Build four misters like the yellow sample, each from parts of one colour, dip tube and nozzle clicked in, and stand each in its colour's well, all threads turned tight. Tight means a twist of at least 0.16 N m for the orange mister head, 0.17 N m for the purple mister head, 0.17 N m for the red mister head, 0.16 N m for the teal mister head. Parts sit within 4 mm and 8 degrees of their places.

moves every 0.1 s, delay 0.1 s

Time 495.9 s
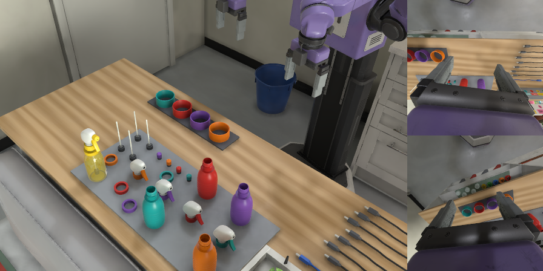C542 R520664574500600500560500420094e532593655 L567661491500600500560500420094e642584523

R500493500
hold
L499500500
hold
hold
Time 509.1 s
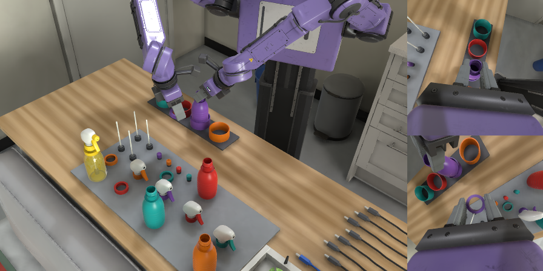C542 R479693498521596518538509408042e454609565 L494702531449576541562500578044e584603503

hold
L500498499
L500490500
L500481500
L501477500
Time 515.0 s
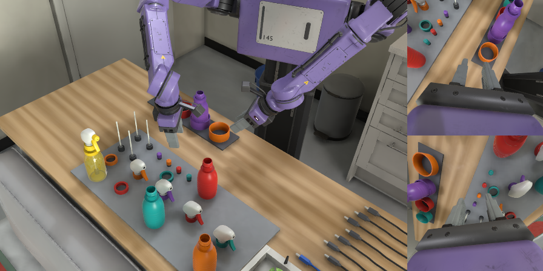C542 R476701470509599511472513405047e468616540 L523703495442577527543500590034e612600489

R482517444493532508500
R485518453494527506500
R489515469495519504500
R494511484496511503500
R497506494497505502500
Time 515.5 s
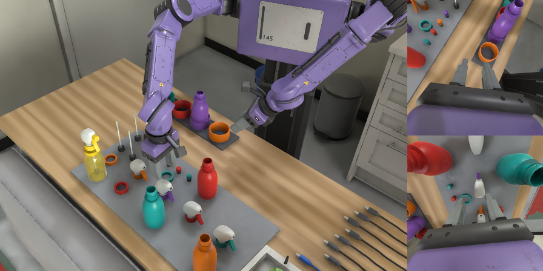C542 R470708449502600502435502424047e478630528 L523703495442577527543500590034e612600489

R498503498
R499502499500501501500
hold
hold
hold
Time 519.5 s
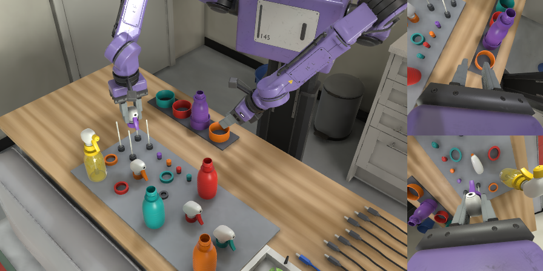C542 R444687486500600500410500456028e460607565 L513703502446577534553500585034e600600486

B500500475
hold
R503499497 L503500498
hold
hold
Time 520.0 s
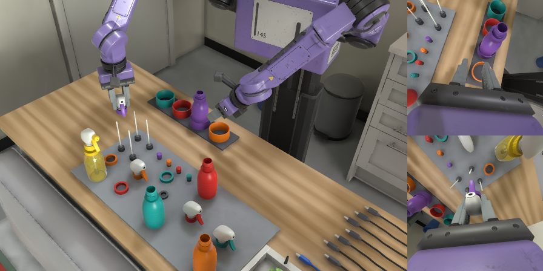C542 R436687498500600500407500464028e459607574 L506703508449577538560500580034e592600484

hold
hold
hold
hold
L491502496500499500500
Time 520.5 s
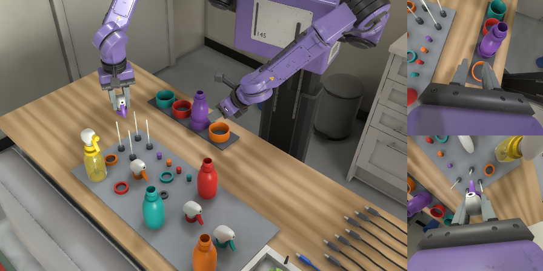C542 R436687498500600500407500464028e459607574 L506703508449577538560500580034e592600484

L480505491500497500500
L464508484500495500500
L452511478500493500500
L442514473500492500500
L437515471500491500500
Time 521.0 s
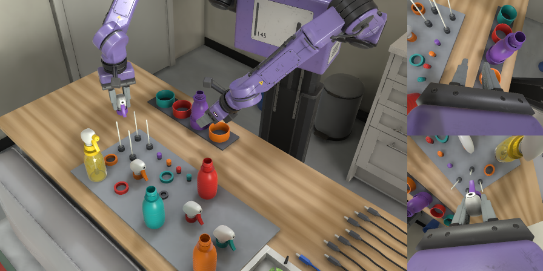C542 R436687498500600500407500464028e459607574 L493707501447577535555500584034e580607487

L435517471500490501500
L437519472500490501500
L448520477500491501500
L462519483499493501500
L479515490e489528504
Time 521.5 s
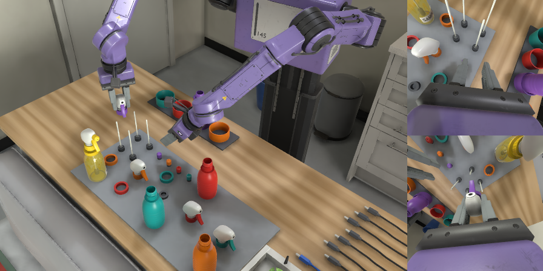C542 R436687497500600500407500464028e459607574 L466715489443577528543499590034e563626494

L490510495e496519498
L497505497500498501500
hold
hold
hold
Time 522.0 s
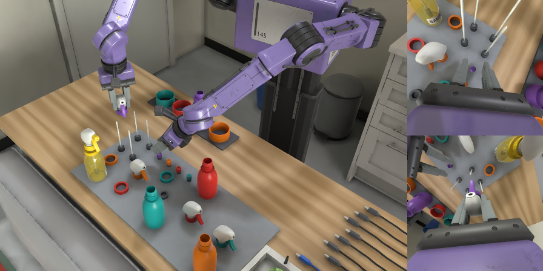C542 R436687497500600500407500464028e459607574 L462719487441576526540500592034e562631493

L500510499
L501519498
L501524498
L501521498
L500514499
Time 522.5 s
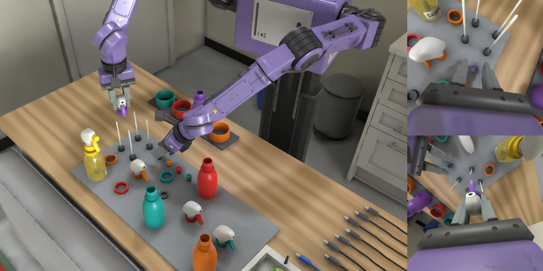C542 R436687497500600500407500464028e459607574 L462725487441576526540500592034e561637493

L500507500500500500466
hold
hold
hold
R500501500 L500498500
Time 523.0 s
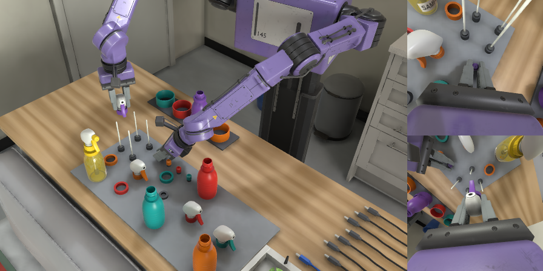C542 R436687498500600500407500464028e459607574 L462728487441577526540500592014e561639493

R498508505 L501490500
R497515510 L502480500500501501500
R497515509 L508467499502501504500
R499509505 L514455499504502507500
L522443498506503510500
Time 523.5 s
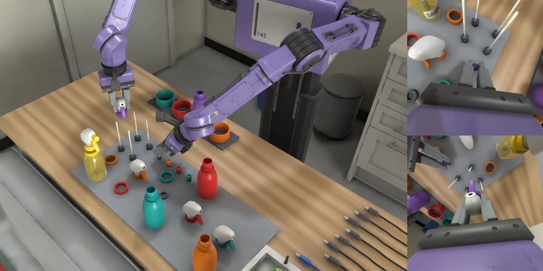C542 R435691500500600500407500464028e457608576 L463720487439575527540500591014e565629489

R501501500 L528436499507504511500
R501500500 L531432499507504512500
L532432500507504512500
L532432500507504513500
L532433499508504513500
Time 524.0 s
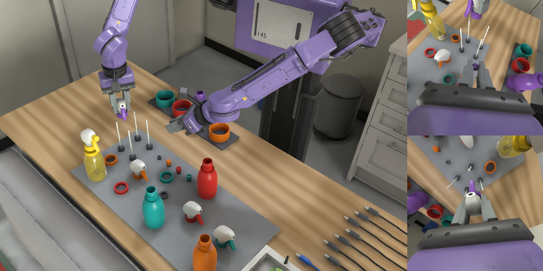C542 R435692500500600500407500464028e457608576 L475694486429561535544499590014e583615479

L533432498508504513500
L533433498507504512500
L532435498507504512500
L530438499506504511500
L526447499506503510500
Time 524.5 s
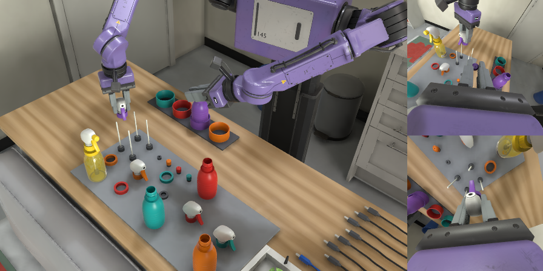C542 R435692500500600500407500464028e457608576 L489663485421542545549499587014e608607474

L521458499504502508500
L513475499503501505500
hold
L501498500501501501500
hold
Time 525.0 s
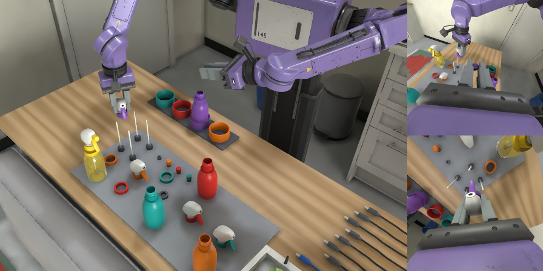C542 R436692500500600500407500464028e457608576 L498647485419531549551499586014e621605474

hold
R495501496
R491504492
R488506490
R489507490
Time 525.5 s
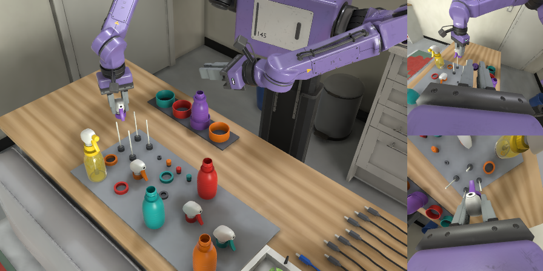C542 R433693499500600500407500464028e457610573 L498647485419530550552499585014e621605474

R493506494500500500500
R497505497
R499505500
R500508500
R500513500
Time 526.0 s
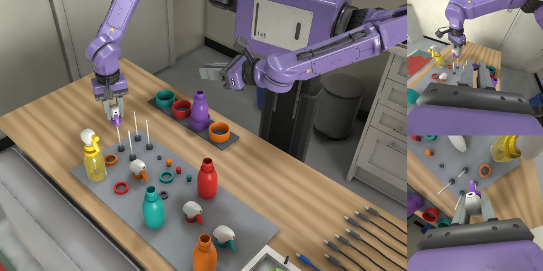C542 R431695496500600500407500464028e457613571 L498647485419530550552499585014e621605474

R500516500
R500517500
R500520501
R499521502
R498519500 L495502497
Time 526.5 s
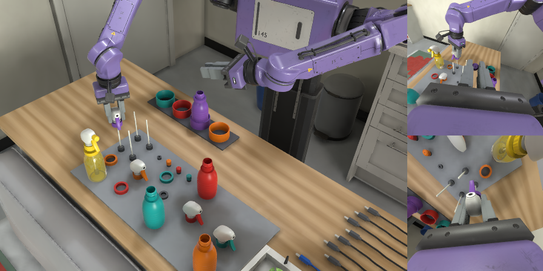C542 R432698497499600500407499464028e457615570 L499646486419530550552500585014e621605474

R497510500 L488505496502500501500
R497500500 L481507496503500504500
R498486500 L474510497505500508500
R502473499 L469511499507501512500
R515464499 L467513502509501515500
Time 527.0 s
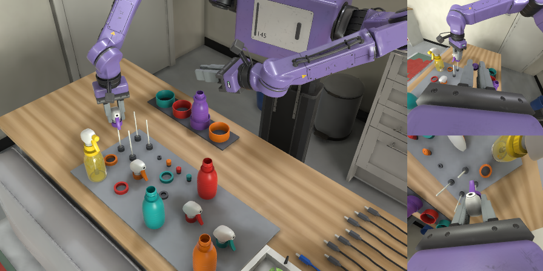C542 R431696496501600500407501464028e457612572 L492649484417523551552499585014e615613470

R529465498499497499500e509478507 L466513502509501516500
R539470496494488492500e502484514 L467514503509500515500
R544475494489479486500 L469514503508500514500
R547477493485473482500 L476512504506500511500
R548477494482471482500 L483509505504499507500
